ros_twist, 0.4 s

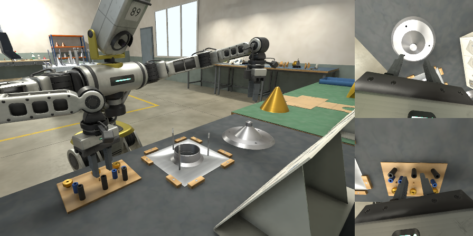R 285 -246 897, 0 0 -100, 0 -100 0, 32. L 523 362 1022, 0 -1 -100, 57 -82 1, 53. Base. Camera 747 -508 1224, -55 76 -34, 81 58 -1

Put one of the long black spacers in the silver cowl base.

right_twist: {linear: {x: 0.000, y: 0.000, z: -0.018}, angular: {x: 0.00, y: 0.00, z: 0.00}}
right_gripper: {position: 0.032}
left_twist: {linear: {x: 0.000, y: 0.000, z: 0.000}, angular: {x: 0.00, y: 0.00, z: 0.00}}
left_gripper: {position: 0.053}
cmd_vel: {linear: {x: 0.000, y: 0.000}, angular: {z: 0.000}}
